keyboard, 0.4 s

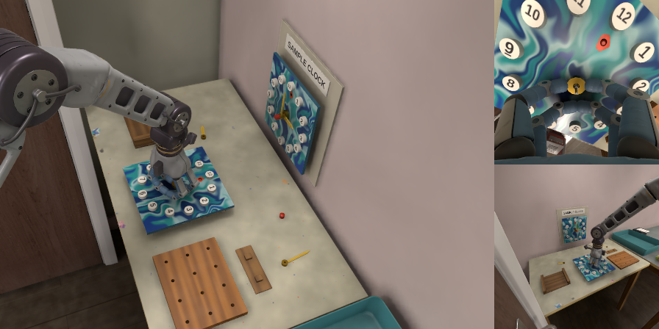R -122 890 732, 0 100 0, 85 0 -53, 20, tips 19 -18 131, 18 18 131, -18 6 131, -18 -5 131. Base. Camera 1723, 5 73 68, 100 -7 0

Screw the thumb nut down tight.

> a6 w14 e50 x15
